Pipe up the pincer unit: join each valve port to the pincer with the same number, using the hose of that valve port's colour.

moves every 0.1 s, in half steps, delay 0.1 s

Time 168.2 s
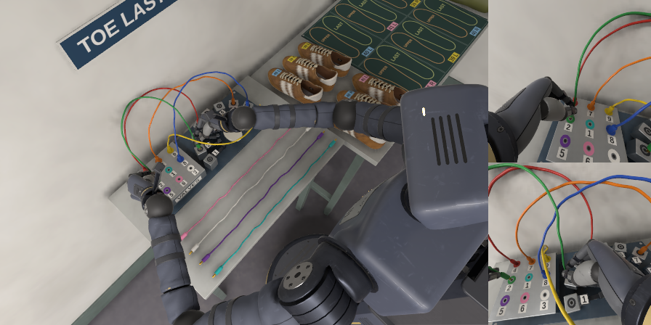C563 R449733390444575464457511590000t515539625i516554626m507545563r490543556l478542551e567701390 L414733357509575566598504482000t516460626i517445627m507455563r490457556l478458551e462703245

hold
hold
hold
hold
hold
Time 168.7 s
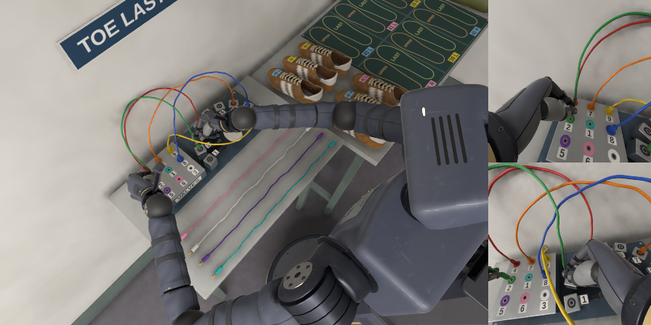C563 R449733390444575464457511590000t515539625i516554626m507545563r490543556l478542551e567701390 L414733357509575566598504482000t516460626i517445627m507455563r490457556l478458551e462703245

hold
hold
hold
hold
hold
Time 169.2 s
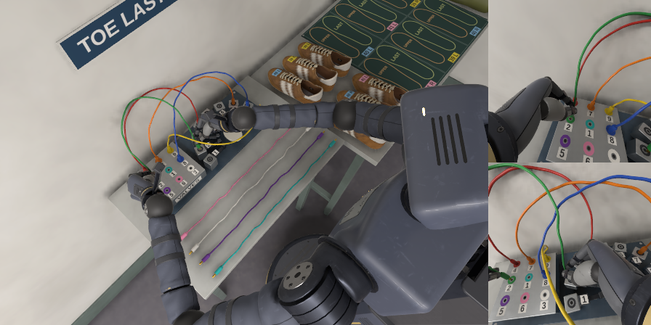C563 R449733390444575464457511590000t515539625i516554626m507545563r490543556l478542551e567701390 L414733357509575566598504482000t516460626i517445627m507455563r490457556l478458551e462703245

hold
hold
hold
hold
hold
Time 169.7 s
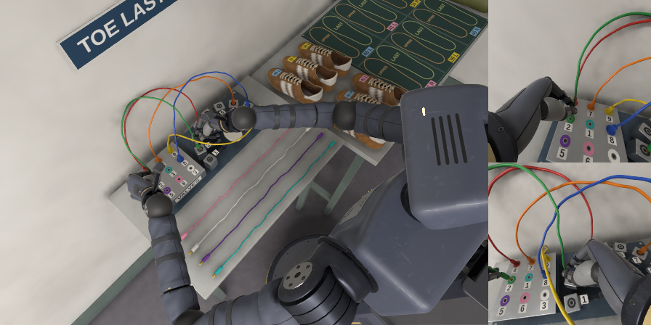C563 R449733390444575464457511590000t515539625i516554626m507545563r490543556l478542551e567701390 L414733357509575566598504482000t516460626i517445627m507455563r490457556l478458551e462703245

hold
hold
hold
hold
hold
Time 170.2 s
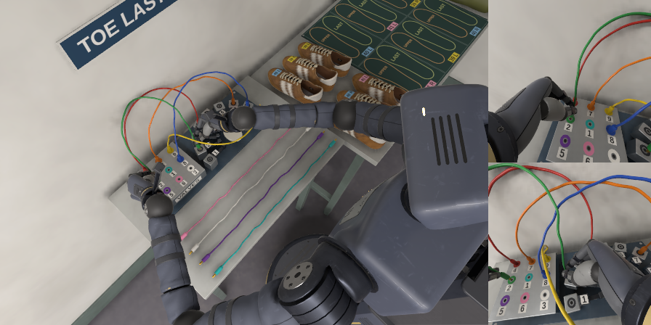C563 R449733390444575464457511590000t515539625i516554626m507545563r490543556l478542551e567701390 L414733357509575566598504482000t516460626i517445627m507455563r490457556l478458551e462703245

hold
hold
hold
hold
hold
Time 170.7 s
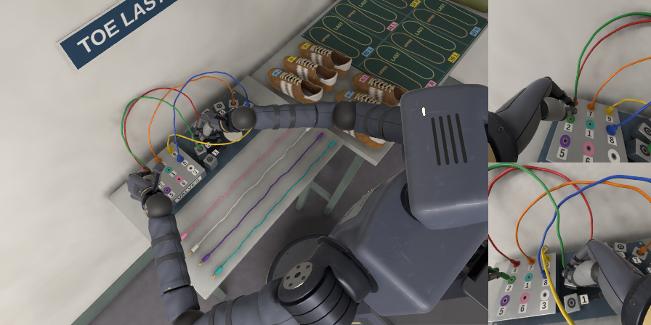C563 R449733390444575464457511590000t515539625i516554626m507545563r490543556l478542551e567701390 L414733357509575566598504482000t516460626i517445627m507455563r490457556l478458551e462703245

hold
hold
R499500503503500501500
R499502503505500502500 L500498500
R499506503504500503500 L500500500
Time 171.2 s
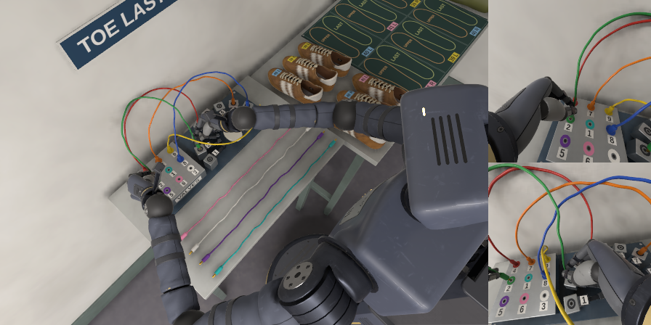C563 R449734390444575466457509590000t515539625i516554626m507545563r490543556l478542551e567701390 L414733357509575566598504482000t516460626i517445627m507455563r490457556l478458551e462703245

R500506500 L500504500
R500508500 L502508499
R500510500 L502510499
R504508498503500501500 L502508499501500502500
R507504497508500503500 L501506497
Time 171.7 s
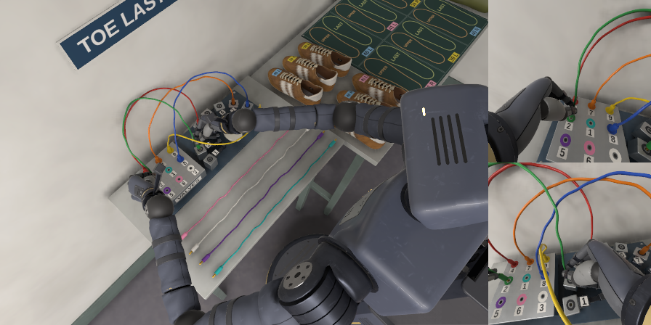C563 R449736391443575466457508590000t516539625i516554626m507545563r490543556l478542551e568702389 L414735357509575566598505482000t516460626i517445627m507455563r490457556l478458551e463703245

R514504496514500507500 L502506495500500504500
R515506495515500508500 L504508494501500506500
R510506498509500505500t501514495i503484494 Lt500484495i502516495
Rt501516494i503482493 Lt500482494i502518494
Rt501518493i504480492 Lt500480493i502520492
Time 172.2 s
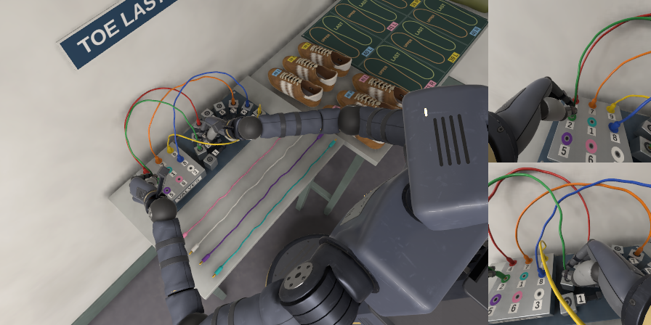C563 R451736390439575473457497590000t516539625i516554626m507545563r490543556l478542551e572705388 L415735356506575566598508482000t516460626i517445627m507455563r490457556l478458551e464704244

Rt501516494i503482493 Lt501478492i503523491
Rt501518493i504480492 Lt499476490i501524489
Rt501519493i504478492 Lt497478491i497521491
Rt502522492i505476490 Lt500477491i502525490
R500506500t502523490i505475489 Lt501476490i503527489
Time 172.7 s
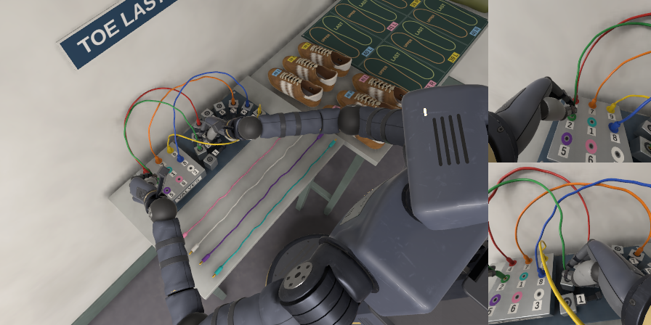C563 R451736390439575473457498590000t516538625i516553626m507545563r490543556l478542551e572705388 L415736356506575566598508482000t517459625i518444627m507455563r490457556l478458551e464704244

Rt502525490i505475489 Lt501475489i504527488
hold
hold
hold
R498510501507500488500 L501512502486498502500
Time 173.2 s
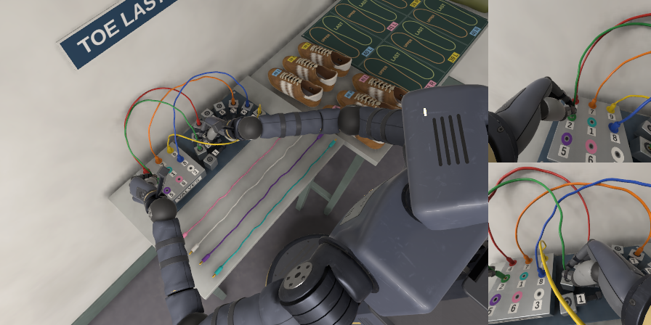C563 R451736390439575473457497590000t516538625i516553626m507545563r490543556l478542551e572706388 L414735356506574566598508482000t515459625i516444627m507455563r490457556l478458551e464704244

R495516503512502474500 L502518504474496506500
R494520501514502469500 L501524506468496506500
R492524502512500470500e459474497 L498528505467498504500
R495522503508500479500 L497524504478498501500t502475490
hold
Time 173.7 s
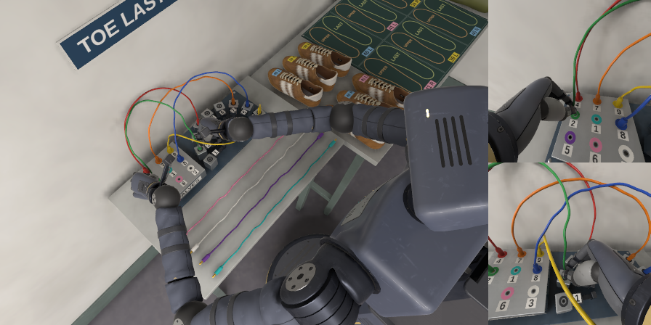C563 R451738390455587482457496590000t516538625i516553626m507545563r490543556l478542551e564701388 L414737356500587550598510482000t515459625i516444627m507455563r490457556l478458551e462704250

L500522500495500498500
hold
hold
R497528504 L500530504
R497536504 L503538505
